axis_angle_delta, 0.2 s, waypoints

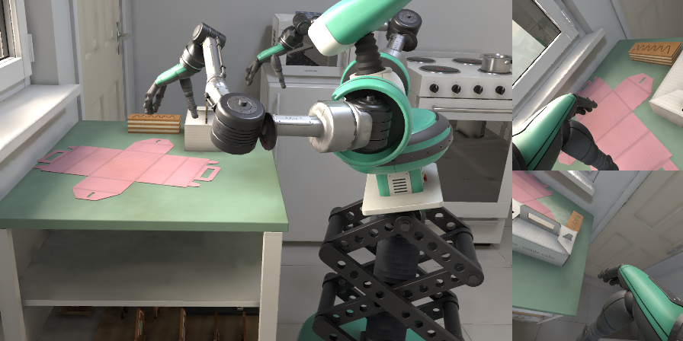R 440 -349 148, 0 0 -100, 100 0 0, 96, tips 15 -12 123, 21 106 124, 4 106 125, -13 107 122, -28 104 102. L 580 99 148, 0 0 -100, -100 9 0, 96, tips 15 12 123, 21 -106 124, 4 -106 125, -13 -107 122, -28 -104 102. Base. Camera 56 1357 506, 22 -91 -36, -97 -24 4

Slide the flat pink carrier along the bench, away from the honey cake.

right position: 0.1 0.1 0.0
left position: 4.5 1.8 -3.6; rotation: 0.00 0.00 -1.00 11.0
